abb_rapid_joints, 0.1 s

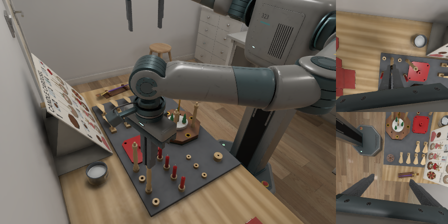R joints 107 60 -83 110 -74 107 -34, 525 -360 344, 0 0 -100, 100 -6 0, 128. L joints 90 19 -88 54 -91 91 51, 786 177 163, 0 0 -100, 27 -96 0, 6. Torso joints 757. Base. Camera 952 495 622, -44 -65 -62, -85 52 6
T_ROB_R: MoveAbsJ [107.0,59.9,-83.0,109.7,-74.1,107.1,-33.7], vmax, fine, tool0;
T_ROB_R: g_MoveTo 128.0;
T_ROB_L: MoveAbsJ [89.6,18.7,-88.4,54.1,-91.3,90.6,50.9], vmax, fine, tool0;
T_ROB_L: g_MoveTo 6.5;
Set_torso [757.1];
Set_base [0.0,0.0,0.0];

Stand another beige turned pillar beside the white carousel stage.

T_ROB_L: MoveAbsJ [91.8,19.7,-87.8,58.1,-90.3,92.9,54.0], vmax, fine, tool0;
T_ROB_L: g_MoveTo 0.4;
